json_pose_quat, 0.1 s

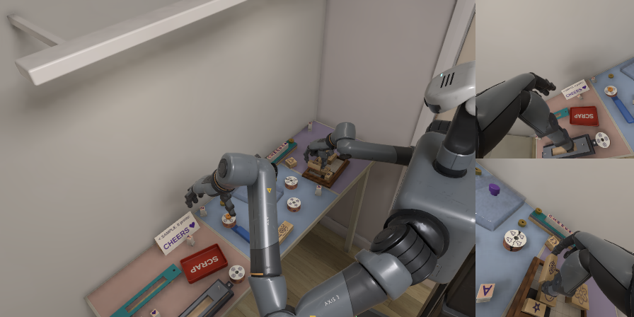R 483 -339 86, 0 0 -100, 98 -20 0, 35, tips 16 11 124, 27 81 125, 6 44 64, -13 42 57. L 555 244 361, 0 0 -100, -100 0 0, 96, tips 17 13 122, 29 -106 123, 6 -107 125, -18 -107 121. Base. Camera 108 711 1077, 45 -60 -66, -84 -54 -8
{"right": {"position": [0.483, -0.339, 0.086], "rotation": [0.001, 0.776, 0.631, 0.001], "gripper": 0.035, "thumb": [0.016, 0.011, 0.124], "index": [0.027, 0.081, 0.125], "middle": [0.006, 0.044, 0.064], "ring": [-0.013, 0.042, 0.057]}, "left": {"position": [0.555, 0.244, 0.361], "rotation": [0.000, 0.707, -0.707, 0.000], "gripper": 0.096, "thumb": [0.017, 0.013, 0.122], "index": [0.029, -0.106, 0.123], "middle": [0.006, -0.107, 0.125], "ring": [-0.018, -0.107, 0.121]}, "base": [0.000, 0.000, 0.000]}

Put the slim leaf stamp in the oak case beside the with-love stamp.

{"right": {"position": [0.482, -0.339, 0.082], "rotation": [0.005, 0.778, 0.628, -0.002], "gripper": 0.020, "thumb": [0.019, 0.025, 0.123], "index": [0.026, 0.068, 0.124], "ring": [-0.013, 0.041, 0.057]}}
